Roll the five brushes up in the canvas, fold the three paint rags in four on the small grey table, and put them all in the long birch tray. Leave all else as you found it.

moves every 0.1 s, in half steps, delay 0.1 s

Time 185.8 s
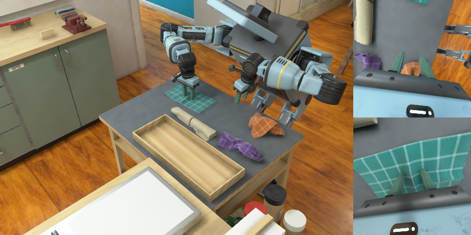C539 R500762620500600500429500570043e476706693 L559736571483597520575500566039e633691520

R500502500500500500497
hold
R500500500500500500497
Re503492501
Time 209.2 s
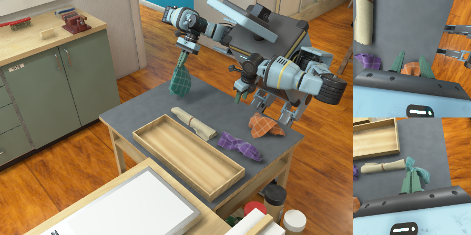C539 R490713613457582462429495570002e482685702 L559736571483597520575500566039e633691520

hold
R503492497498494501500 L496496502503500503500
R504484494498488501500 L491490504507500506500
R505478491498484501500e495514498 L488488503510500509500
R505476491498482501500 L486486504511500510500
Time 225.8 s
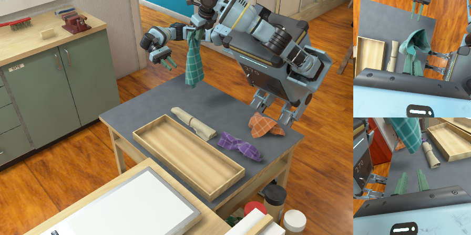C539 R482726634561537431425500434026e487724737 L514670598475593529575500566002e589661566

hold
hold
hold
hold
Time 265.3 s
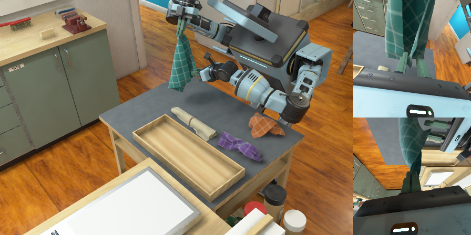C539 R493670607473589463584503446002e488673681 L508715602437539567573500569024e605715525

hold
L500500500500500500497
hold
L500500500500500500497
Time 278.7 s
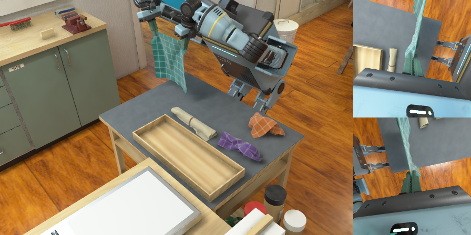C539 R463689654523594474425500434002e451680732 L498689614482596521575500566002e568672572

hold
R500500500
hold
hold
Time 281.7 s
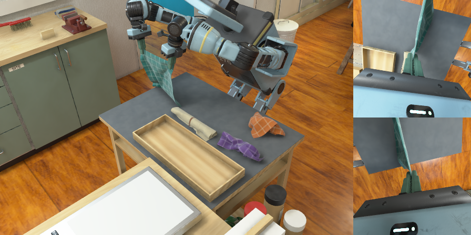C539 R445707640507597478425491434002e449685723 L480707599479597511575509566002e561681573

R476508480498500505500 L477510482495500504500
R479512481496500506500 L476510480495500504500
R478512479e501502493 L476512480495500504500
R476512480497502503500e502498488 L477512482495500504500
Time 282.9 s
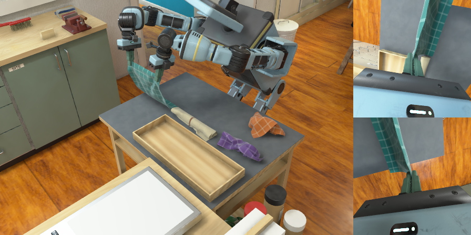C539 R429716627496596472426478436002e448688714 L465716586471596500573522564002e554686577

R475524478496500506500 L476524480493500503500
R473524479496502506500 L473524479493498505500
R473526479497502508500e500508491 L473526479493498505500
R476528480497500508500e500506489 L475528478493500505500
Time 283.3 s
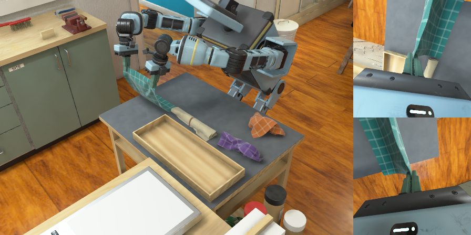C539 R424721622491595470427473437002e448691711 L459721581469595495572527564002e551688578

R476526480497500508500 L476526480493500505500
R476528480 L476528480494500502500
R476532480498500505500 L474532481496500502500
R475534478498502505500 L473534479494498502500
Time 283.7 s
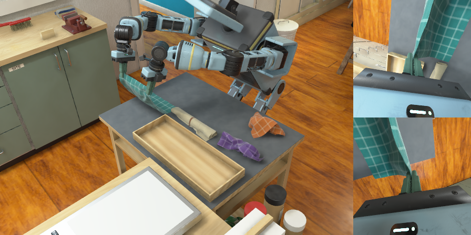C539 R419727617487594468429469437002e448693707 L454727577467594491572531562002e548692580

R473534479498502505500 L475534478494498502500
R476534480500500504500 L476534480496500502500
R478532479500500504500 L476532480496500502500
R482526484500502504500 L480526485496498502500
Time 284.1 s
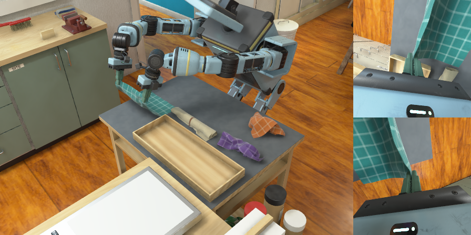C539 R413735612483593468429466438002e448698702 L448736571466593487571534562002e543697584

R484520489 L486520489496498502500
R491512495499500503500 L493510494
hold
R500498500
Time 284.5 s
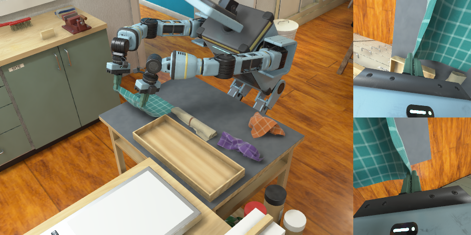C539 R411738610481593467430464439002e449699700 L446738570465593486570536562002e541699586

hold
hold
hold
R501500497
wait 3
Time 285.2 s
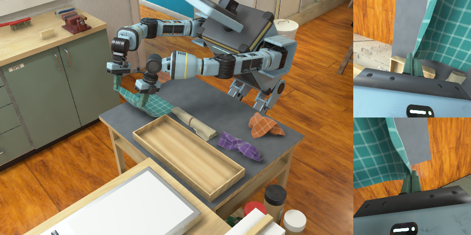C539 R411738610481593467430464439002e449699700 L446738570465593486570536562002e541699586

R512500508503502503500 L509500507497500499500
R524500516504502505500e497484523 L524500516494498496500
R535498524507504506500 L536500523491496495500
R541500530508504508500 L541500528491496493500
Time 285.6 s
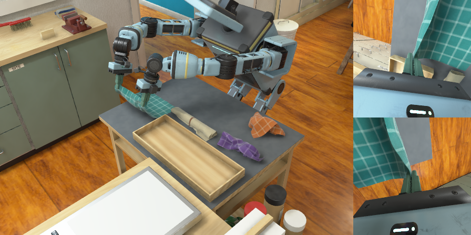C539 R414738612478593469430463439002e448697704 L450738572467593483570536561002e545697581

R544502531508504509500 L543500529491496493500e526470480
R542502532508504508500 L544502531491496495500e522472481
R540502531 L541504530
R537506530499500503500 L537506530498498501500
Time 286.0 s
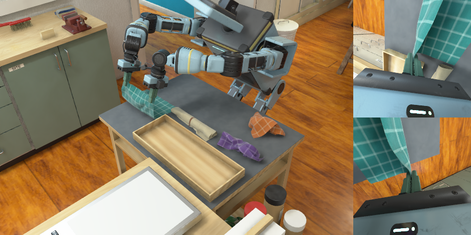C539 R422738618472593475430462439002e447695709 L458738578471593476570538561002e549693578

R534510529 L534508529498500501500
R534510529498500501500 L534510529498500501500
R534512529498500501500 L534512527499500503500
R532514528499500503500 L531514526499500503500
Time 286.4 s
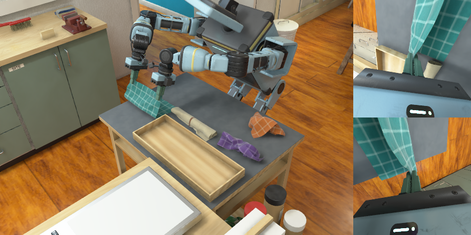C539 R430740625470592474431460440002e446695717 L465740585471592474569539561002e554691574

R527518523499500503500e499500527 L527518523497500503500
R524524520497500503500e499502522 L525524522497500503500
R523528518495500504500e498508520 L523528518497500503500
R523530518495500504500 L522530516495500504500
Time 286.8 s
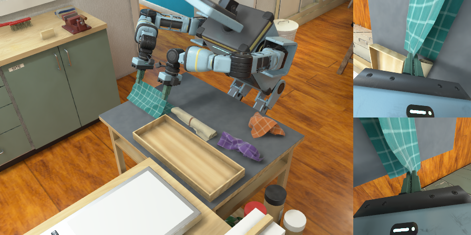C539 R436745631468590472432457441002e445696724 L472745590468590472568543560002e558691570

R521530517497500503500 L520530515495500504500
R517530514497500503500 L517530514495500504500
R513530510495500504500 L513532510495500504500
R510532509496500506500 L510532509496500506500
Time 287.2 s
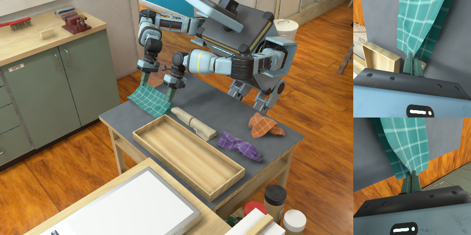C539 R440750634465589469433454442002e445698727 L476751593465588469567547558002e558692569

R508534508496500506500 L508532508496500506500
R507532506496500506500 L507530506495500504500
R504526505495500504500 L504526505497500503500
R503520503 L503522503497500503500
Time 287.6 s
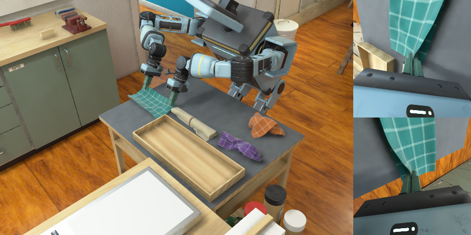C539 R442758636461586466435449443002e444703729 L478758595461586466564552556002e558696568

R503512501498500501500 L503512501
hold
hold
hold
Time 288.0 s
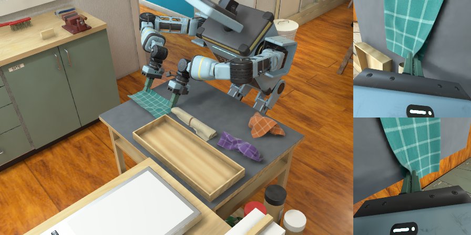C539 R442760636461585465436447444002e444704729 L478760595460585465564553556002e558696568

R501496502500500500510 L503498501500500500509
R504494505501500502520 L504496505500500500520
R507494506 L507492506
R510496509e502492504 L510496509
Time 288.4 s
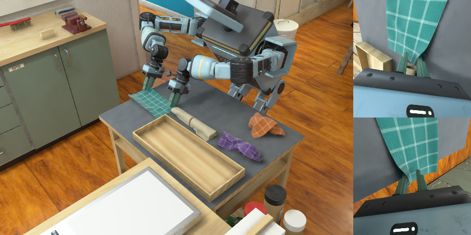C539 R443759636460585465436447444022e444703729 L479760596460585465564553556022e558696568

R514496511504500494500e502486506 L513496510505500496500
R517496514507500491500 L517496514508500492500
R517496514509500490500 L518496516509500490500
R521494517509500490503 L519494518509500490503
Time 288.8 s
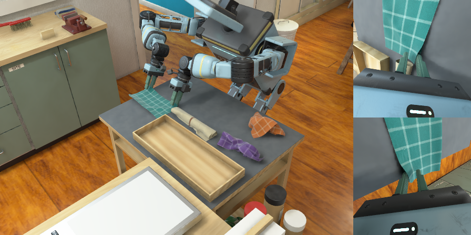C539 R446758639464588468434452442022e444701730 L482759599463587468566549558022e559695568

R521486519 L521486517506500493500e505482502
R521478519 L523478518e506476504
R521474519 L523474518
R520476515 L520478515
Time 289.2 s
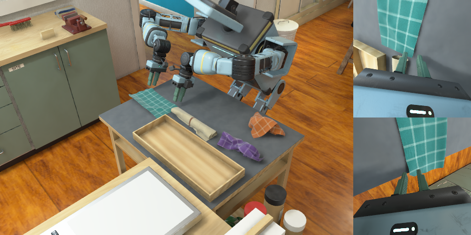C539 R451755643467590471432456441025e445700732 L486755603467590471568544559025e560692568

R509484507 L510486509
R503496501
L500500500
hold
L502498499500500500503
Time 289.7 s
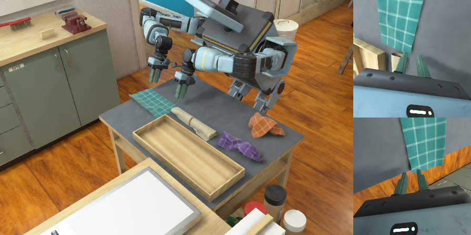C539 R453752645467590471432456441025e445698734 L488753604467590471568544559025e561690568

R497500503498502494500 L507494495502500499500
R493498505495504489500 L514490492504500498504
R490496507491504484500 L519484489504500498500
R488494507488506481500 L523480488506502498500
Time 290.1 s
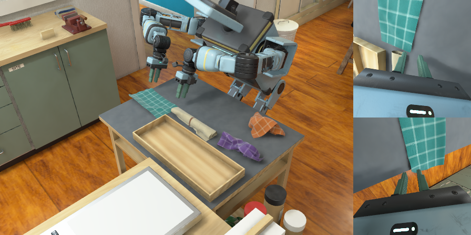C539 R452752645471591469429458443025e445699736 L490751603467591473568542560029e563690567

R485494511487508480500 L527476486505502496500
R483494512488508477503 L529474485507502495500
R483492512485508476500 L532472484507500497503
R483492512484510474500 L536472482507500497504
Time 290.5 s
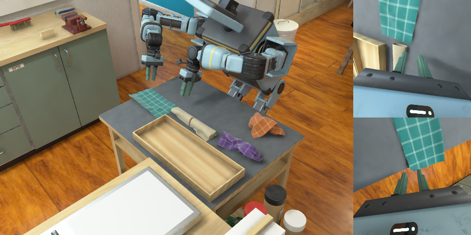C539 R448751648484591462420466451028e446703744 L496746600469592477570538561032e569688563

R481490512483510470500 L538470481509502496500
R481492511483510470500 L537468480509502496500
R479490511483510470500 L539468479508500494500
R481490511482510469500 L541468478508500494503
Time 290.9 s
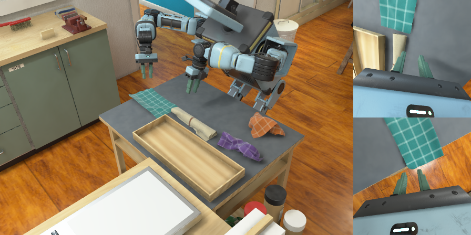C539 R444749650501587451410479461028e448707753 L505739596471594484571532562033e579687558

R481488511482512469500 L542468477509502496500e553490486
R482490508483512470500 L541470480509502496500e551494487
R483490507481510471500 L541472480509502496500e545500489
R485492505482510469500 L539474479508500494500
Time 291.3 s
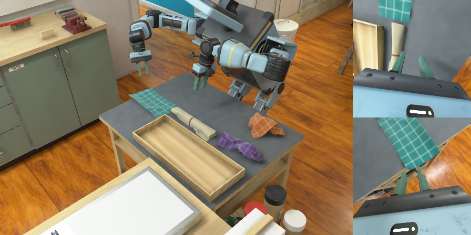C539 R440747652516578440405496470028e450710760 L514732592474596491573526564036e590686555

R486492502483510470500 L539476479508500494500
R487492499484510472503e505506511 L537480480507502497504
R490498498490510472500 L535484480507502497500
R493502494498512470500 L534486483507500497500
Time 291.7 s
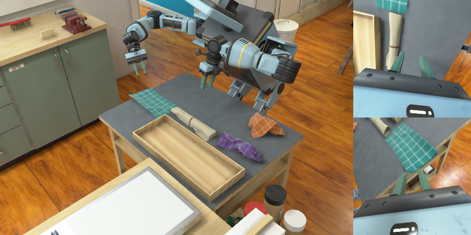C539 R437745653528564429404517477031e452713763 L523727587477597497574519564040e602687553

R495510493501512467500 L530492485505500496500
R494510492500512465500 L530498483505500496500
R492512491498512466500 L530500483505500496500
R493512490500512465500 L530502483505500496500
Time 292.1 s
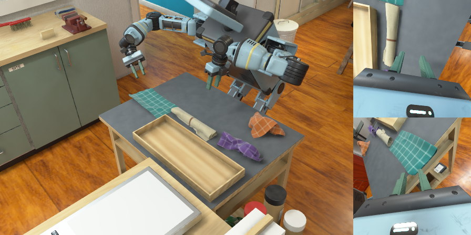C539 R436747651536557427409538485031e451715761 L529726584479598501574515565040e607689552

R492514491500512465500 L530502483503500497500
R492514491500512465500 L530500483503500497500
R492514491499512463500 L530498485505500496500
R491516489499514463500 L532500484505500496500
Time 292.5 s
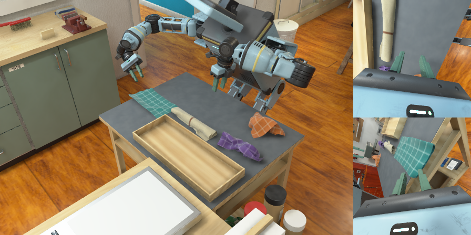C539 R434750649544547423421561493031e450718758 L536726581482598504575511565040e614692551

R489516490500514465500 L530500483503500497500
R489516490500512465500e497534488 L530500483503500497503e531504502
R490516491499512463500e500540489 L530500483503500497500
R490518491500512465500e500536489 L528500484504500498500
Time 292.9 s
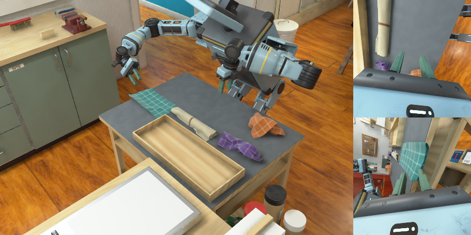C539 R432753646547535419441580500031e449723755 L543726577484598507575508566043e620694551

R489516490499512468500e503536492 L529500485506500498500
R491518489499512468503e503534492 L529500485505500496500
R492516491500512470500e503530492 L526500484
R490514491499510472500e502530490 L522500486503500497500
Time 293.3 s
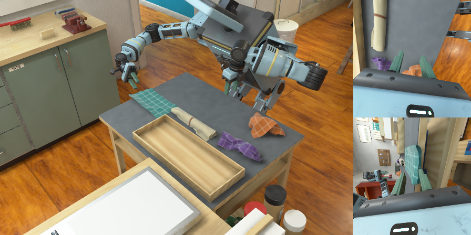C539 R430757644547523415463593504034e449731753 L549726574486599510575504566043e627696552

R491514493500510474500e507534495 L523500488
R492514492500508476500e506532493 L521500489503500497500
R492512492499508478500e506528493 L518500490
R493510494498508481500e507526495 L516500491502500499503
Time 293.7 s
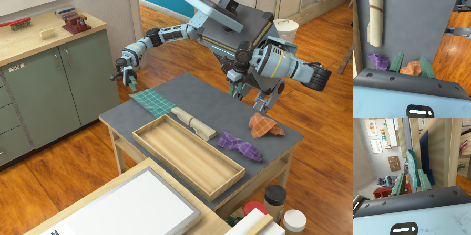C539 R428760643545514412482598506034e450738752 L554726571488599512575501566043e631697552

R494508496499506483500e505520496 L514500492502500499500
R494506496501504487500e505518496 L512500493
R497504497500502491500 L507500495
hold
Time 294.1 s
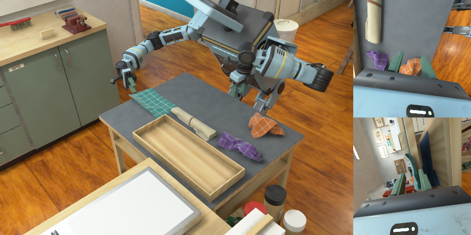C539 R426761642542509410494600507034e451742751 L557726570488598513575501566046e634699553

hold
R511504495498500501500
R520508491497498499500
R526510489497498497500e508522499
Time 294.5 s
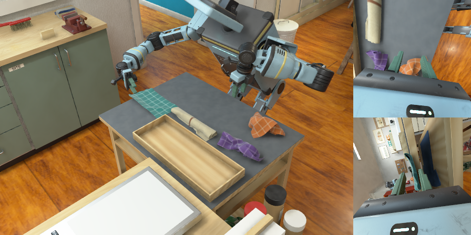C539 R428762641543508410495600506034e452743751 L557726570488598513575501566046e634699553

R525508487497498497500e512530497
R521506484e508524494
R516502482499500498497e504514494
R514498483e501512493
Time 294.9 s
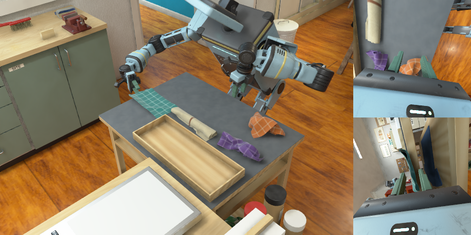C539 R433763638544505410497600504033e453749749 L557726570488598513575501566046e634699553

R513498484500500500497e503512492
R511498486e503510492
R510498489e502510495
R506498493
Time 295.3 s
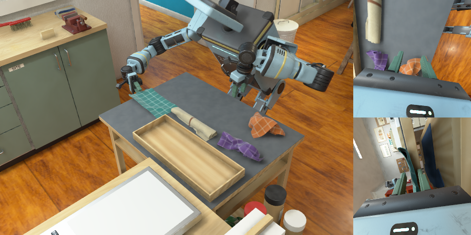C539 R436763635544505410497600504030e454751748 L557726570488598513575501566046e634699553

R501500497
hold
hold
R500500500500500500497
hold
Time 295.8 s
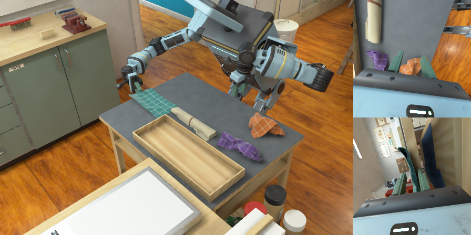C539 R436763634544505410497600504030e454752748 L557726570488598513575501566046e634699553

R500500500500500500497
hold
R500500500500500500497
hold
